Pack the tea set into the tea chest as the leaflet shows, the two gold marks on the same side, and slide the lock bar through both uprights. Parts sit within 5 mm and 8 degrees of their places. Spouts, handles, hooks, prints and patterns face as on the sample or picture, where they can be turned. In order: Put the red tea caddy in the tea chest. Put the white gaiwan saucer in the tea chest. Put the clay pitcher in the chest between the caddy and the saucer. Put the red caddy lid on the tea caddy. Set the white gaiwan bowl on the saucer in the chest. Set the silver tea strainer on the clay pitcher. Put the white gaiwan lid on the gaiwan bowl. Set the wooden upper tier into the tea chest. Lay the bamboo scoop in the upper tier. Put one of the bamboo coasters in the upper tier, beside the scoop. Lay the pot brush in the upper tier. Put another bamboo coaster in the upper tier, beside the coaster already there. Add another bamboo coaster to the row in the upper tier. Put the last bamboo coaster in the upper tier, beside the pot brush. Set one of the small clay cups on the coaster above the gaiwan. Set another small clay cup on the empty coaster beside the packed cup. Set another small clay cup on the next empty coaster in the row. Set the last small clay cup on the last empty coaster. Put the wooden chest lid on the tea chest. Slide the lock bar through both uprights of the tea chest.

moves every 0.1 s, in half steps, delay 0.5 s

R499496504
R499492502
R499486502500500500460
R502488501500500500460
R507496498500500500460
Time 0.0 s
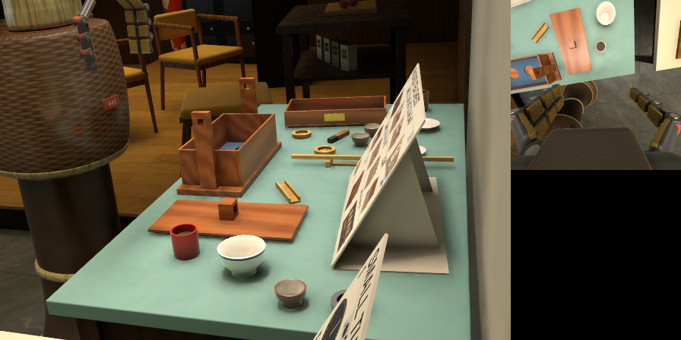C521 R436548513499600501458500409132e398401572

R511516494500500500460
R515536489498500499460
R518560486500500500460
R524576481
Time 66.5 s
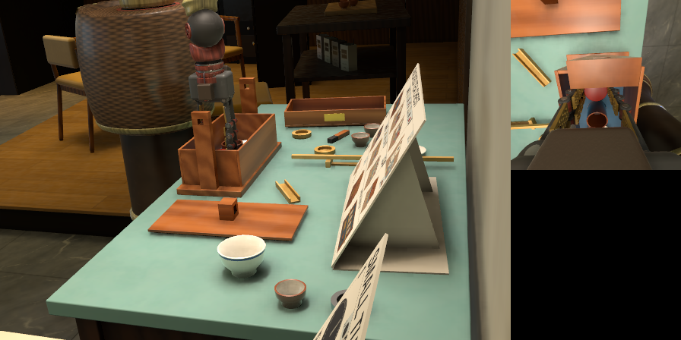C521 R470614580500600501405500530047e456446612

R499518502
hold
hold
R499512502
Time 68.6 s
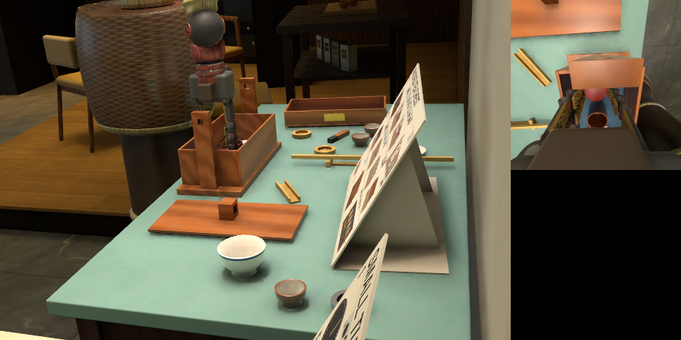C521 R470614580500600501405500530047e456446612

hold
R499522504
R499516504
R499510504
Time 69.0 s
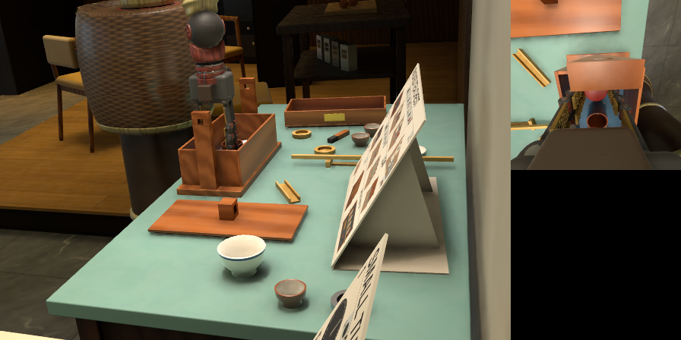C521 R470614580500600501405499530047e456447612

R499502504
R499498504
R499494504
R499492504
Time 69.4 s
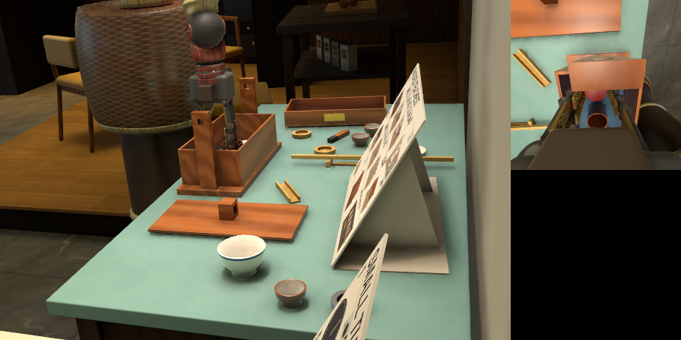C521 R470614580499600501405499530047e456447612

hold
hold
hold
hold
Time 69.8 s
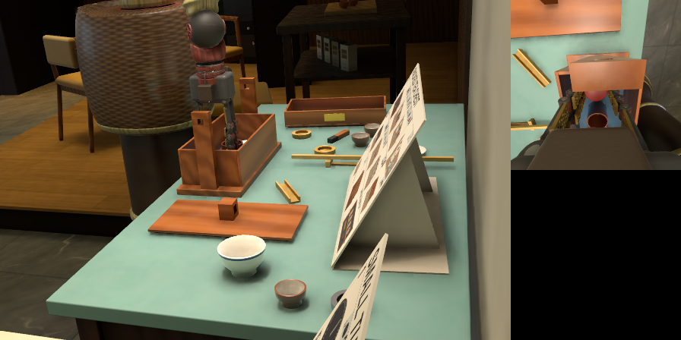C521 R470614580499600501405499530047e456447612

hold
hold
hold
R499500504
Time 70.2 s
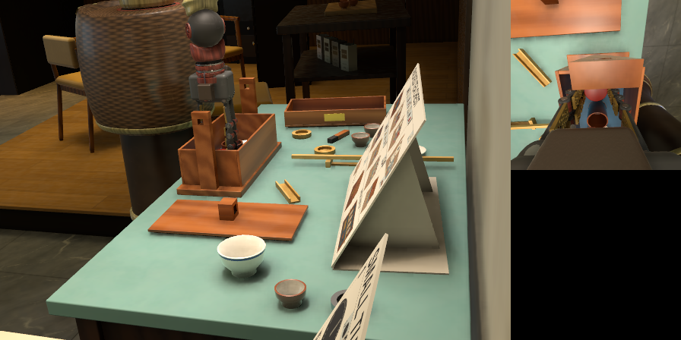C521 R470614580500600501405500530047e456446612

R499504504500500500513
hold
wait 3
R499498502
R499496504
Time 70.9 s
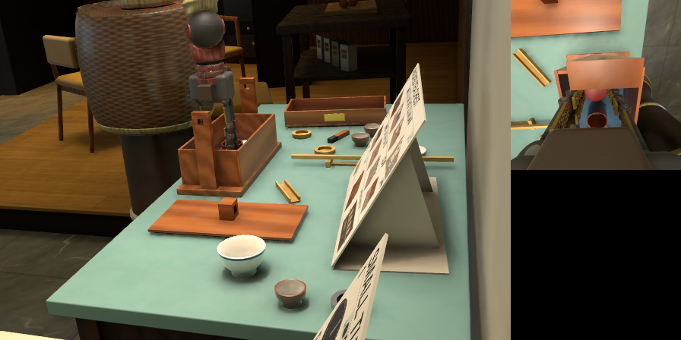C521 R470614580500600501405500530047e456446612

R499488504
R499478504
R499462502
R499446502
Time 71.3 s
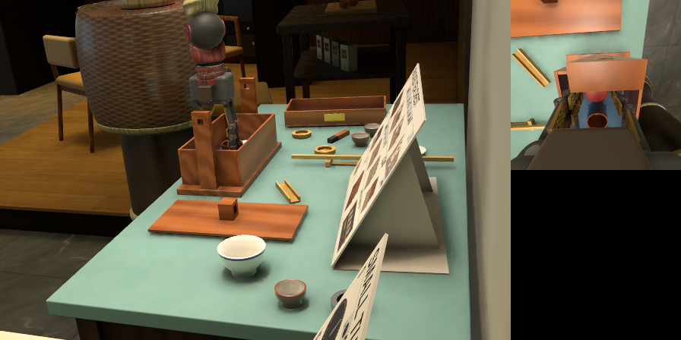C521 R470615580500600501405499530060e456447612

R499432502
R499422502
R499418504
R499418502
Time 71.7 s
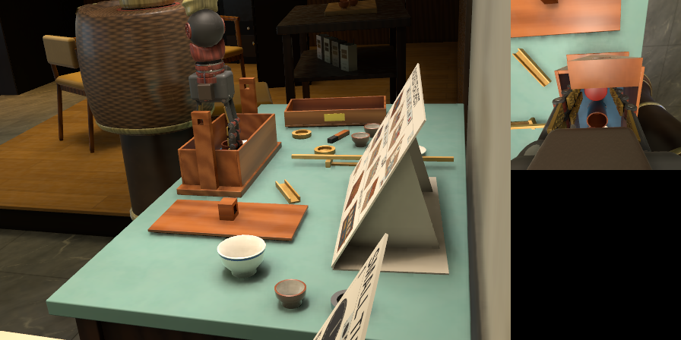C521 R470613580500600501405500530060e456445613

R499420504
R499420502
R499426502
R499436502
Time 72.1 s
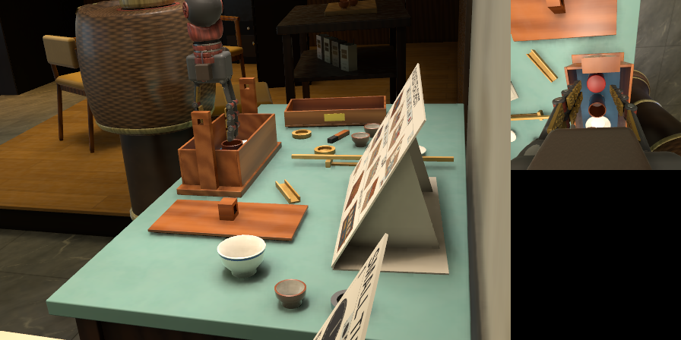C521 R470601580500600501405500530060e453435618

R499454504
R499470504
hold
hold
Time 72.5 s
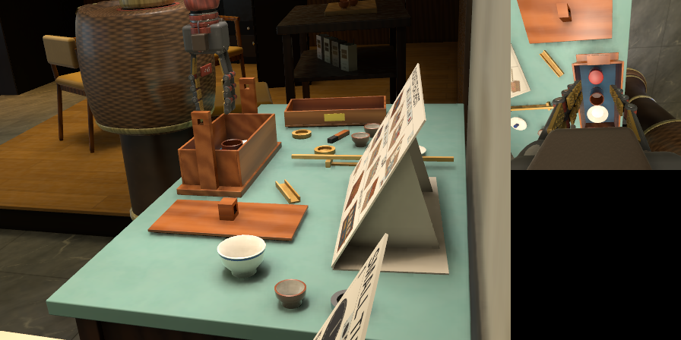C521 R470585580500600500405500530060e450423625

hold
R499496502
hold
B500496500
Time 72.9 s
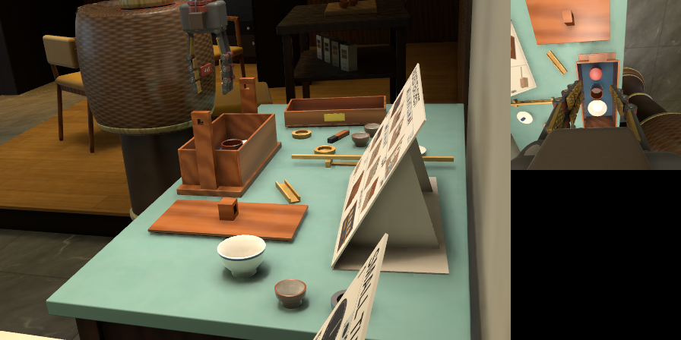C521 R470575580500600501405500530060e448417630

B501490500
B502482500
B504475500
B505467500
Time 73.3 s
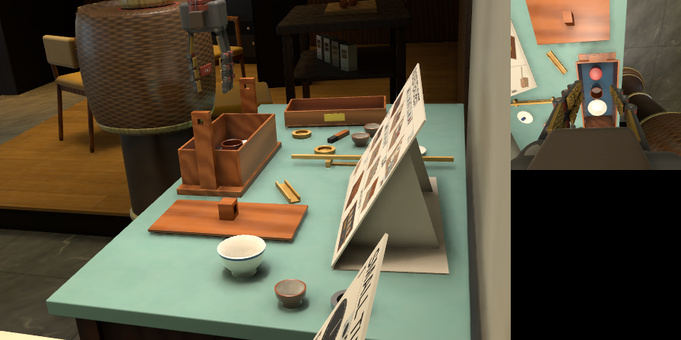C521 R470575580500600501405499530060e448416630

B505461500
B505454500
B506449500
B508444500
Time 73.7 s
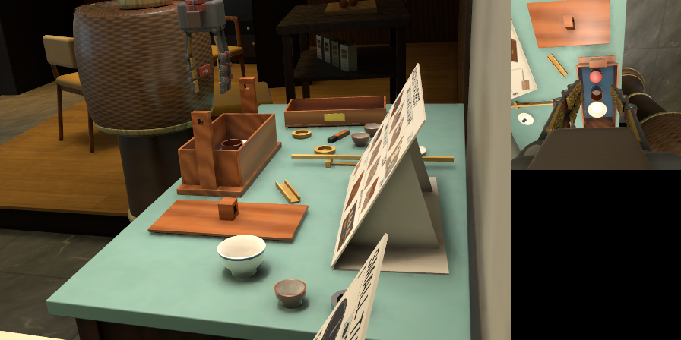C521 R468575576500600501405499530060e447416627

B508440500
B508436501
B508433501
B509432500
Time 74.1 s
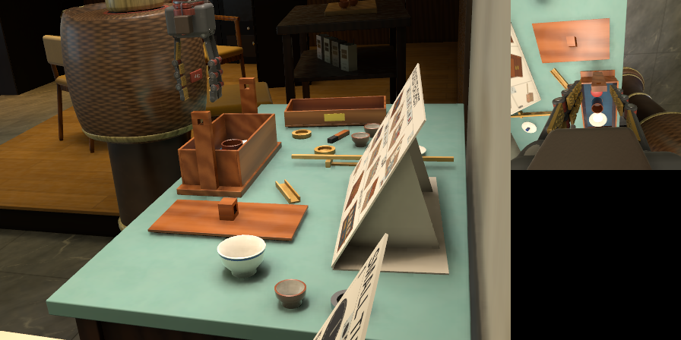C521 R464575560500600501405499530060e442417612

B509431500
B509431500
B509432500
B508434500
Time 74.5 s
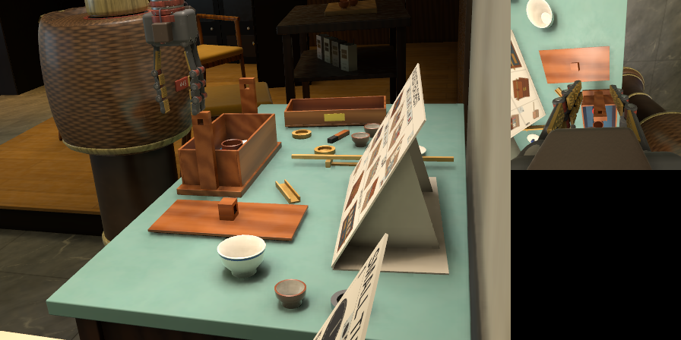C521 R456575536500600501405499530060e435417589

B508436500
B508440500
B507445500
B506450500
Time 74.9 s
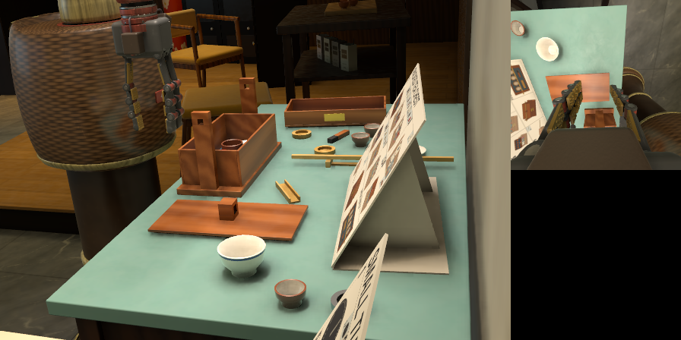C521 R448575509500600501405499530060e427416562

B506455501
B505461501
B504468500
B503475500
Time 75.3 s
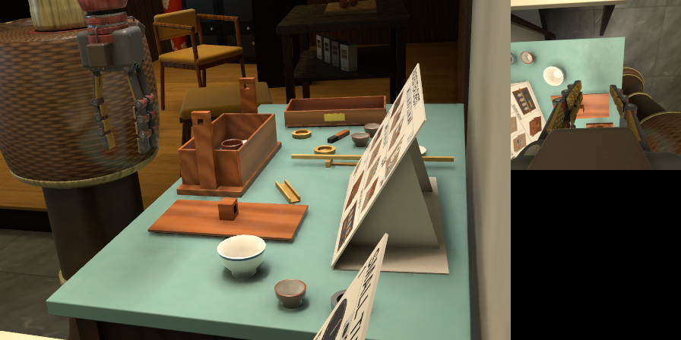C521 R440575484500600501405499530060e419416537

B502483500
B501491500
hold
hold
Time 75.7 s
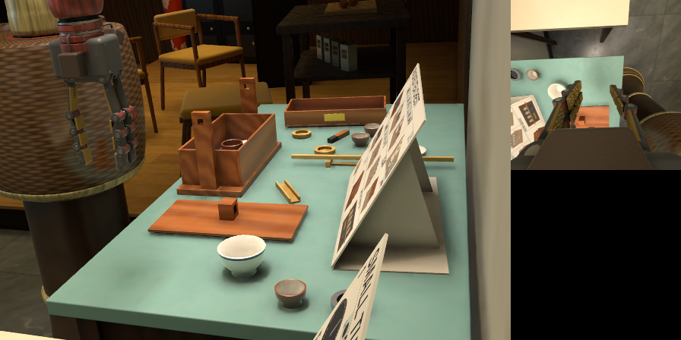C521 R435575467500600501405499530060e414416519

hold
hold
hold
R499488502
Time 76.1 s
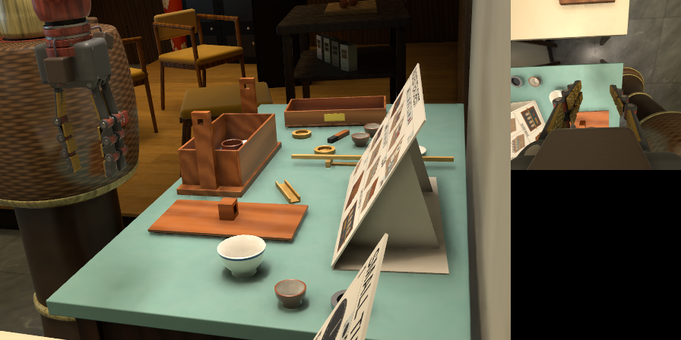C521 R433575461500600501405499530060e411416512

R502480505500498500540
R512480507500492500540
R524492511500484500540
R535512514500478500540
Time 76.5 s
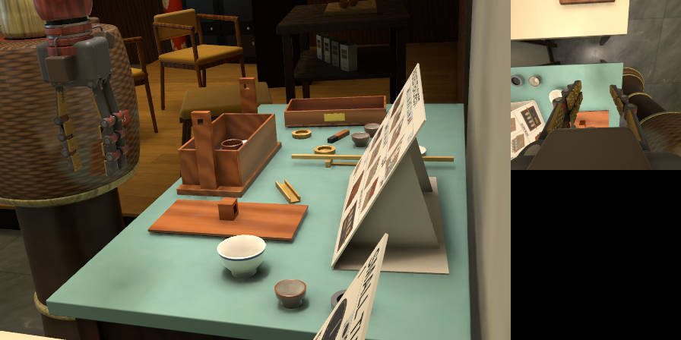C521 R434575462500600501405499530060e411416512

R544528513500472500540
R552542516500466500538
R559546518498462499500
R563548520499462497500
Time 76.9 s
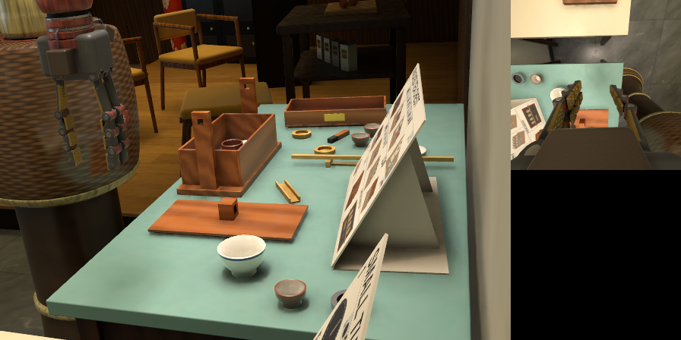C521 R435572462500600501404499526060e411415513

R563546520499462497500
R563548520499460497500
R563550520498460499500
R564550518500460500500
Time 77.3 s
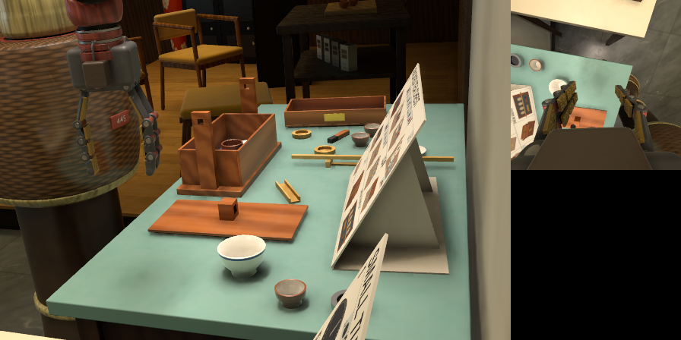C521 R445579464499600501400499506086e418419512

R564548518501460498500
R564548518499460497500
R561546519499462497500
R557544520499464497500
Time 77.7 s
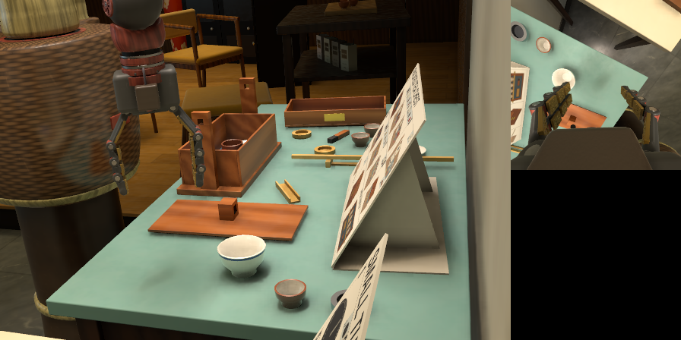C521 R458590468499600500403500478104e428427510

R552538516499466497500
R544532513499472497500
R535524509499478497500
R522514509501486498500
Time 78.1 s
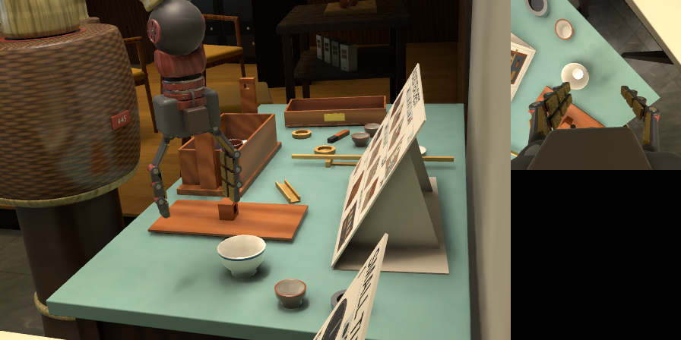C521 R471601471499600500413499451104e438437509

R513506505501492498500
R505502504
R500500504498498499500
R499496502
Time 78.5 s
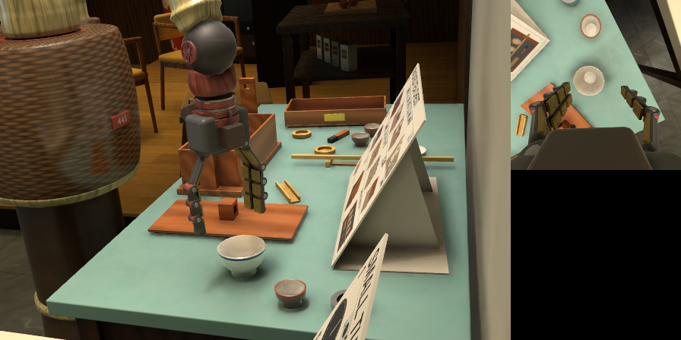C521 R482609473499600500426500433104e446446509

hold
hold
hold
hold
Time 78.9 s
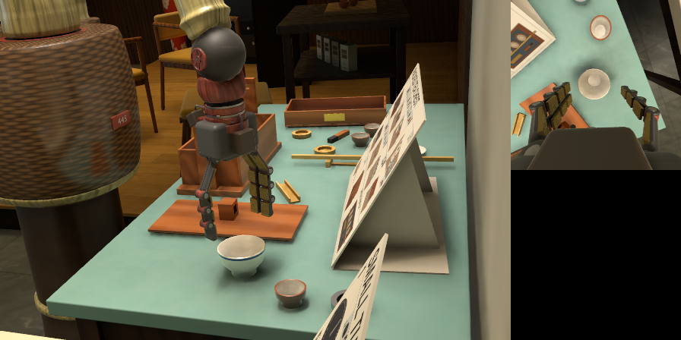C521 R484611474500600501429500429104e449449509

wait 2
R499504504
R500514506
R498530510
R501540509
R499544508
R500538504
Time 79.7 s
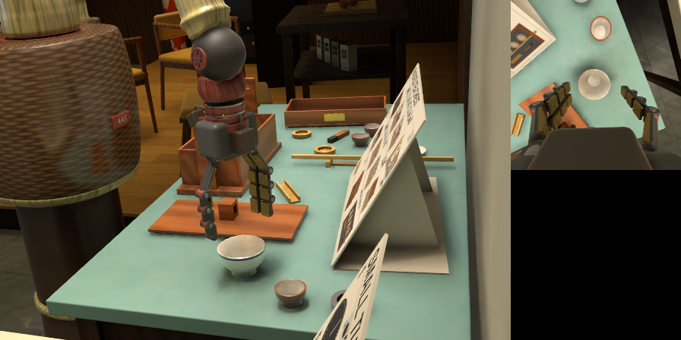C521 R484611474500600500430500429104e449449509

R499526504
R497516503
R497506503
hold
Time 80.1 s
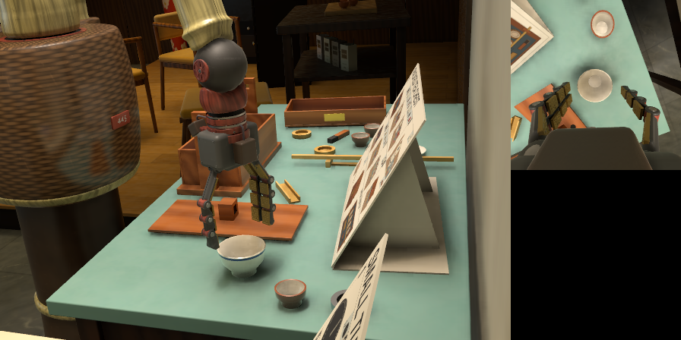C521 R484617475500600500430500429104e451454509

hold
R499498502500500500471
hold
hold
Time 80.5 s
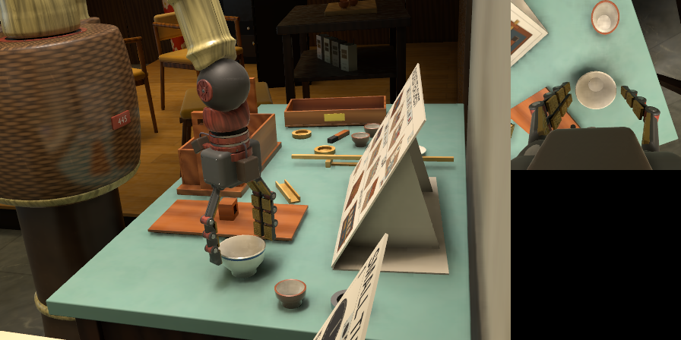C521 R484624476500600500430500429104e452459507

hold
hold
R499496502
hold
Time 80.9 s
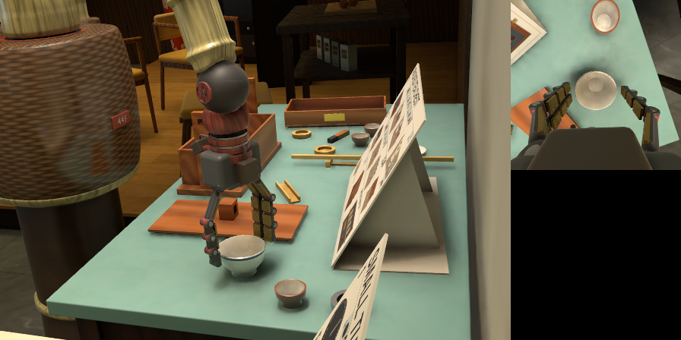C521 R484624476500600500430500429104e452460507

hold
hold
hold
R499496502500500500492
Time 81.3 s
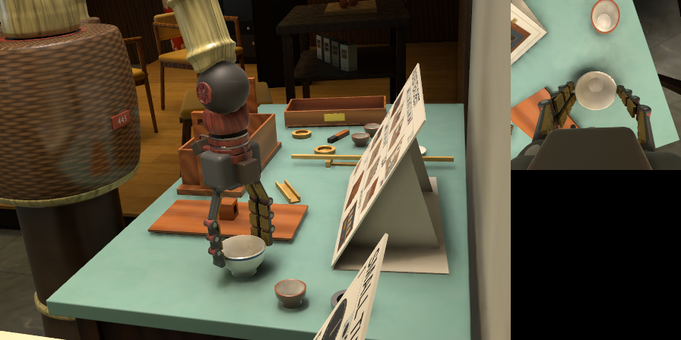C521 R484624476500600500430500429085e452460507

hold
hold
hold
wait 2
R499488502
